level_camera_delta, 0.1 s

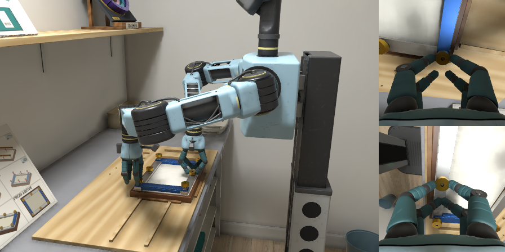R 14 518 1191, -1 100 0, -100 -1 8, 18, tips 18 -16 130, 19 18 131, -19 5 127, -19 -6 127. L -188 512 1096, 1 100 0, -5 0 -100, 25, tips 18 22 131, 19 -20 131, -19 -14 131, -19 15 131. Base. Camera 1403, 0 29 96, 100 0 0

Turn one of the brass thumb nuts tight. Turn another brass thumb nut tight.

R510499495500573500485t500521490i500465481m500479486r500521486 L500501502500517500479t500480492i500532485m500526485r500474485 B500500500
